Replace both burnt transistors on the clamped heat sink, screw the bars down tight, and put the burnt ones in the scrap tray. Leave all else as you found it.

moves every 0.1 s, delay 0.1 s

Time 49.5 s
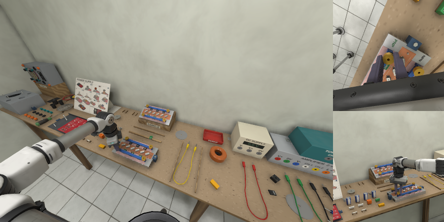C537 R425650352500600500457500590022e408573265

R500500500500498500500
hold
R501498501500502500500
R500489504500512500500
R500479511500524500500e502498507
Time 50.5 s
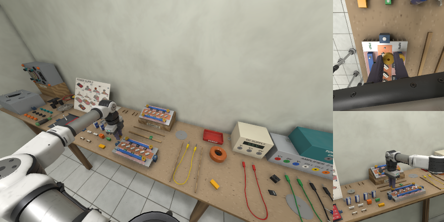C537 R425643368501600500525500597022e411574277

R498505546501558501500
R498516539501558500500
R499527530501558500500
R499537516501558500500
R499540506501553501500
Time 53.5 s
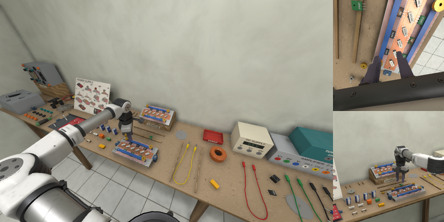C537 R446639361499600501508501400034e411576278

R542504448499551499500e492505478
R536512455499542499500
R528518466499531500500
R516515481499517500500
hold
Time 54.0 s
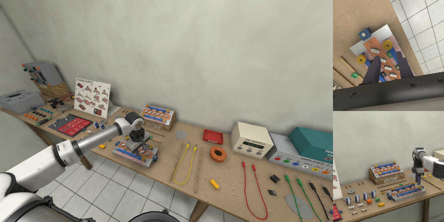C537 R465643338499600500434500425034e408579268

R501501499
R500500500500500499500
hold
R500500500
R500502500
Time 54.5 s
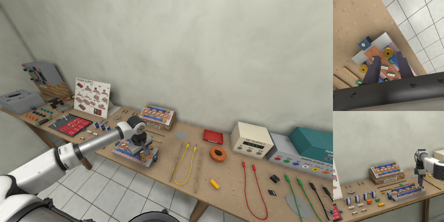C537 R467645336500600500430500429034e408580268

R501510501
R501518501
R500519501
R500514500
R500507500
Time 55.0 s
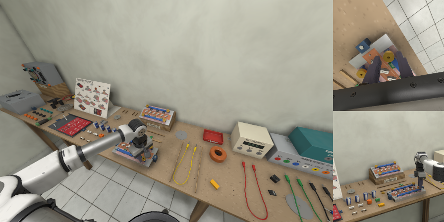C537 R467650336500600500430500428034e408583268

hold
hold
R500500500500500500466
hold
hold
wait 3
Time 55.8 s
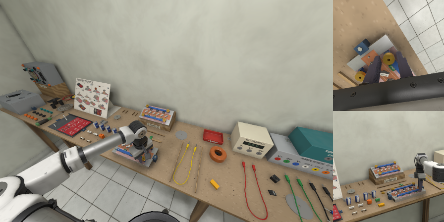C537 R467652336500600500430500428026e408583269

hold
hold
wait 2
R500500500500477500500
R500500500500455500500
R500500500500443500500e500503500
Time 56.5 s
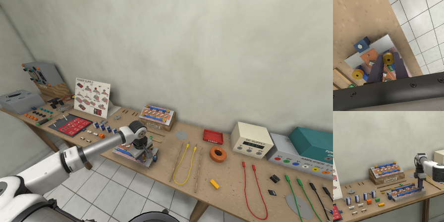C537 R467652336500600500446500416022e408583269

R500500500500443500500
R500500500500442500500
R500500500500442500500e499504499
R500500500500443500500
R500500500500443500500
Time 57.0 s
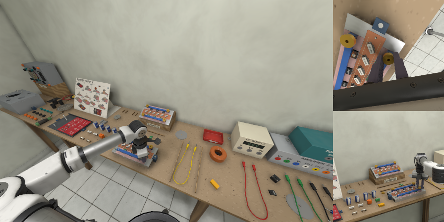C537 R467652336500600500542500409022e408585269

R500500500500443500500
R500500499500442500500
R500500499500442500500
R500500499500442500500e499506498
R500500499500443500500
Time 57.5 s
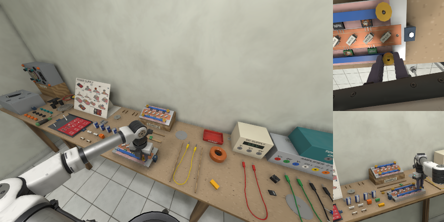C537 R467652336500600500599500487022e408585269

R501500499500443500500
R501500499500443500500
R501500499500442500500
R501500499500442500500e499505498
R501500499500443500500
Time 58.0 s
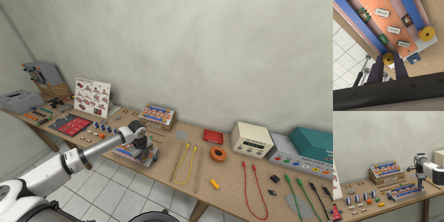C537 R467652336500600500564500577022e408587268

R501500500500443500500
R501500500500443500500e500504500
R501500500500442500500
R501500500500446500510
R501500500500465500500
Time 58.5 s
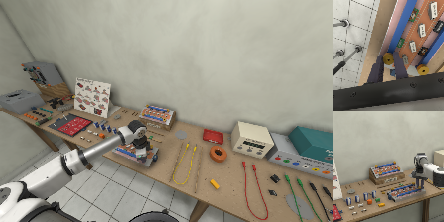C537 R467652336500600500469500595022e407589268

R501500500500486500500
hold
hold
hold
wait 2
R500500500500522500500
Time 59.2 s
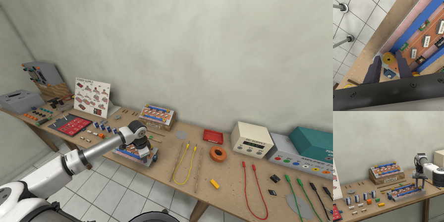C537 R467652336500600500450500586032e407589268

R500500500500543500500e500499500
R500500500500555500500
R500500500500556500500
R500500500500556500500
R500500500500556500500
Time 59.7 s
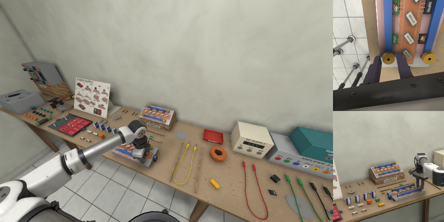C537 R467652336500600500525500597032e407588268

R500500500500556500500
R500500500500555500500
R500500500500555500500e499500500
R500500500500556500500
R500500500500556500500
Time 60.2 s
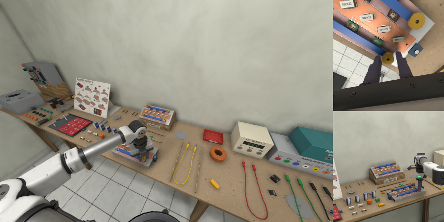C537 R467652336500600500594500534032e408586268

R500500500500556500500
R500500500500556500500
R500500500500556500500
R500500500500556500500e500501500
R500500500500556500500
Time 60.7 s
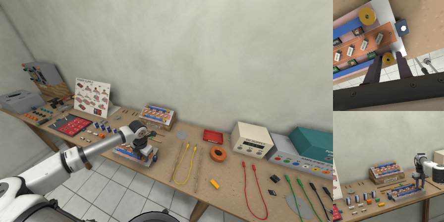C537 R467652336500600500580500440032e408585269

R500500500500556500500
R500500500500556500500
R500500500500556500500
R500500500500555500500
R500500500500555500500
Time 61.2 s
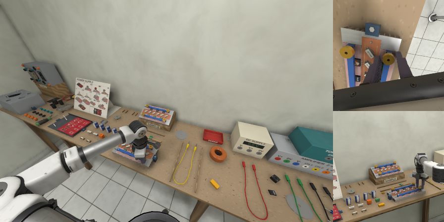C537 R467652336500600500494500400032e408584269

R500500500499556500500e500501501
R500500500499556500500
R500500500500556500500
R500500500500556500500
R500500500500556500500
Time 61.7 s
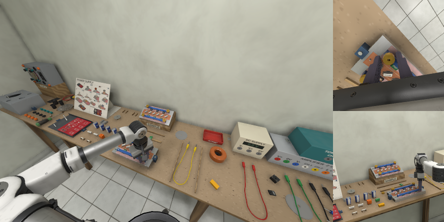C537 R467653336500600500414500449032e408584269

R500500500500556500500
R500500500500552500500e499501498
R500500500500534500500
hold
hold
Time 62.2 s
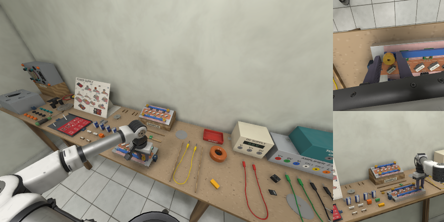C537 R467651336500600500403500525032e408582269

R500500500500500500468
hold
hold
hold
hold
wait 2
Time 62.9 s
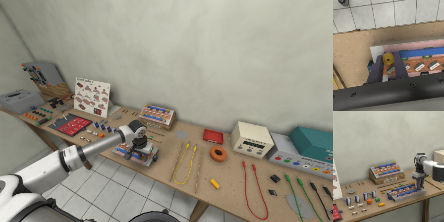C537 R467651336500600500403500526022e408582269

hold
R500500500500478500500
R500500500500456500500
R500500500500445500500
R500500500500445500500e499503499
R500500500500444500500
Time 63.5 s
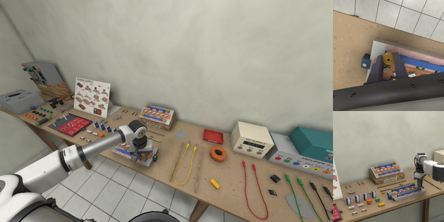C537 R467651336500600500403500478022e408582269

R500500500500444500500
R500500500500444500500
R500500500500444500500e500504500
R500500500500444500500
R500500500500444500500
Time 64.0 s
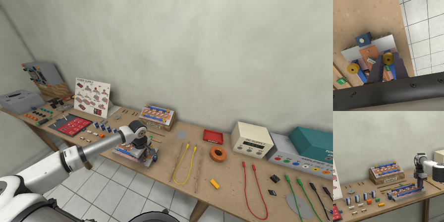C537 R467652336500600500464500407022e408583269

R500500500500444500500
R500500500500444500500e501503501
R500500500500444500500
R500500500500444500500
R500500500500444500500e500503500
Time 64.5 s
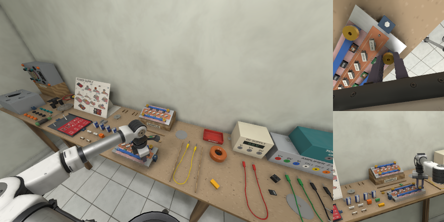C537 R467651336500600500558500419022e408584269

R500500500500444500500
R501500500500444500500
R501500500500444500500
R500500500500444500500e500504500
R500500500500444500500
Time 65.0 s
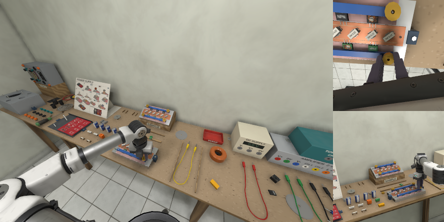C537 R467652336500600500600500503022e408586268

R500500500500444500500
R501500500500444500500
R501500500500445500500e500505500
R501500500500445500500
R500500500500444500500
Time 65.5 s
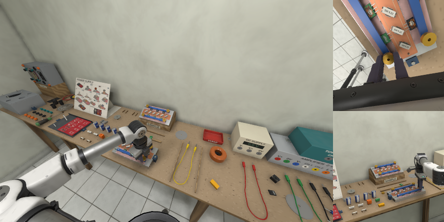C537 R467652336500600500553500585022e407587268

R500500500500444500500
R500500500500444500500
R501500500500447500510e500506500
R501500500500466500500
R501500500500486500500
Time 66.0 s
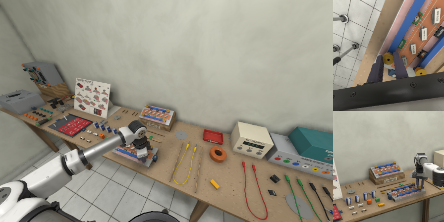C537 R467652336500600500460500592022e407589268

R500500500
hold
hold
hold
R500500500500522500500
R500500500500544500500
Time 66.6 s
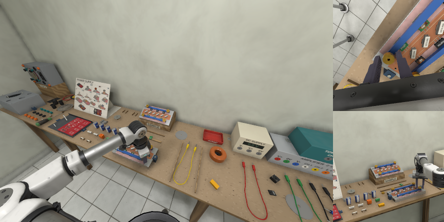C537 R467652336500600500449500586032e407590268

R500500500500555500500
R500500500500556500500
R500500500500556500500
R500500500500556500500e500499500
R500500500500556500500
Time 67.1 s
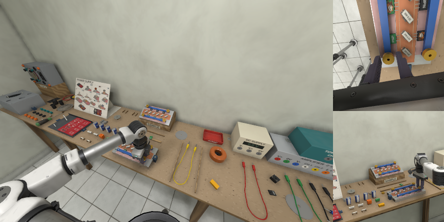C537 R467652336500600500534500594032e407587268

R500500500500556500500
R500500500500555500500
R500500500500555500500
R500500500500556500500e500499500
R500500500500556500500
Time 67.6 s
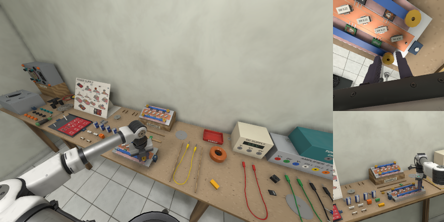C537 R467652336500600500597500525032e408586268

R500500500500556500500
R500500500500556500500
R500500500500556500500
R500500500500556500500e500499500
R500500500500556500500
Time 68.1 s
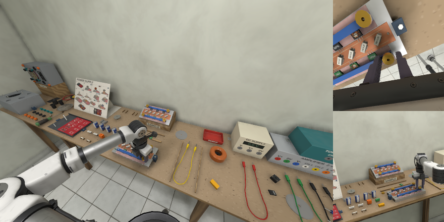C537 R467652336500600500574500433032e408584269

R500500500500556500500
R500500500500555500500
R500500500500555500500e500500500
R500500500500556500500
R500500500500556501500
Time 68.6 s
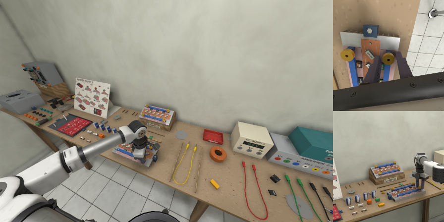C537 R467652336500600500486500401032e408584269

R500500500500556501500
R500500500500556500500
R500500500499556500500e499501499
R500500500500556500500
R501500500500556500500
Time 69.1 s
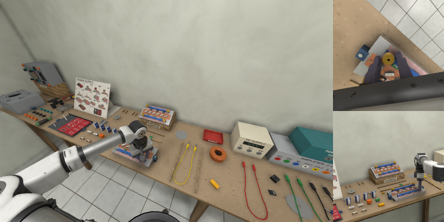C537 R467652336500600500410500457032e408583269

R500499500500552500500
R500500500500534500500
R500500500500514500500
hold
R500500500500500500468
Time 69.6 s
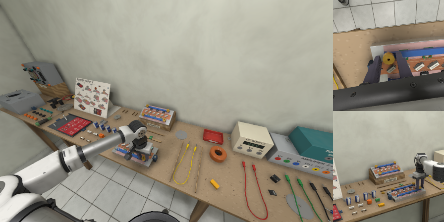C537 R467651336500600500403500525032e408582268

hold
hold
hold
hold
hold
R500500500500478500500
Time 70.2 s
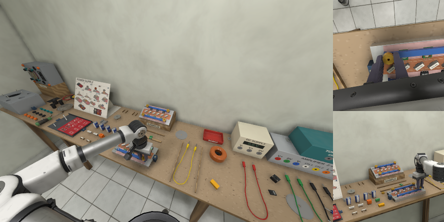C537 R467651336500600500403500526022e408582268

R500500500500456500500
R500500500500445500500e501504502
R500500500500444500500
R500500500500444500500
R500500500500444500500
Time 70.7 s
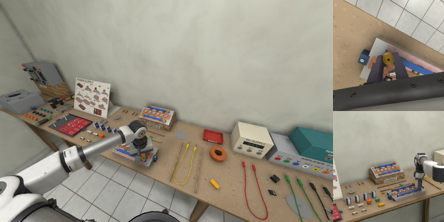C537 R467652336500600500409500459022e408583269

R500500500500444500500
R501500500500444500500e500504501
R501500500500444500500
R501500500500444500500
R501500500500444500500
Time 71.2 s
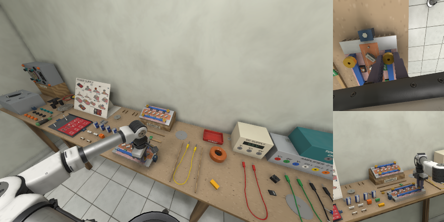C537 R467652336499600500484500401022e408584269

R501500500500444500500
R501500500501445500500e499504498
R501500500501445500500
R501500500501444500500
R501500500500444500500
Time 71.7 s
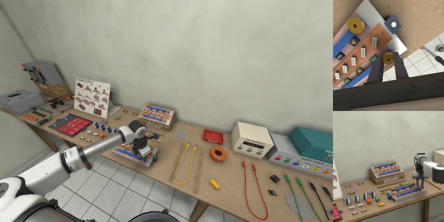C537 R467652336500600499573500431022e408585269

R501500500500444500500
R501500500500444500500e499506499
R501500500500444500500
R501500500501444500500
R500500500501444500500
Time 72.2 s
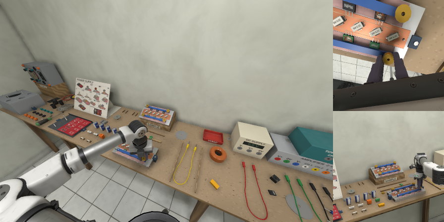C537 R467652336500600499597500523022e408587268

R500500500500444500500
R500500500500444500500
R501500500500444500500
R501500500500444500500e500507500
R500500500500444500500
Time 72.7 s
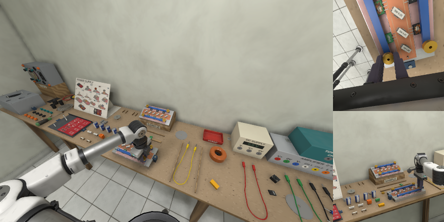C537 R467652336500600500535500594022e408587268

R500500500501444500500
R500500500501448500510
R500500500500466500500
R500500500500486500500
hold
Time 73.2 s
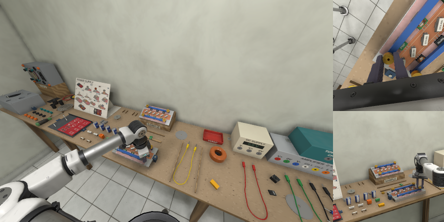C537 R467652336500600500451500587022e408589268

hold
hold
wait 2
R500500500500522500500
R500500500500544500500
R500500500500555500500
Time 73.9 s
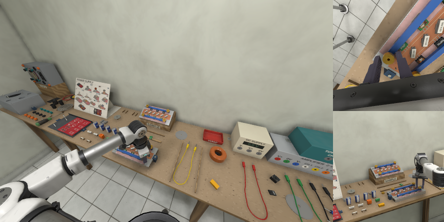C537 R467652336500600500458500591032e407589268

R500500500500555500500
R501500500500556500500e500499501
R501500500500556500500
R500500500500556500500
R499500500500556500500
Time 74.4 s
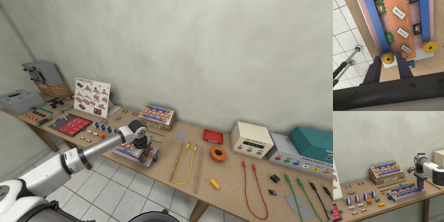C537 R467651336500600500551500586032e407587268

R500500500500556500500
R500500500500556500500
R500500500500556500500e500499500
R500500500500556500500
R500500500500555500500
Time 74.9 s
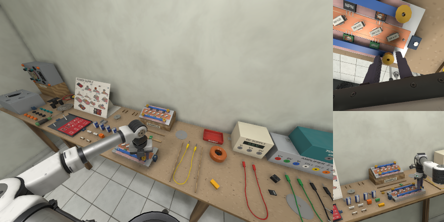C537 R467651336500600500600500505032e408585268

R500500500500555500500
R500500500500556500500
R500500500500556500500e500499500
R500500500500556500500
R500500500500556500500
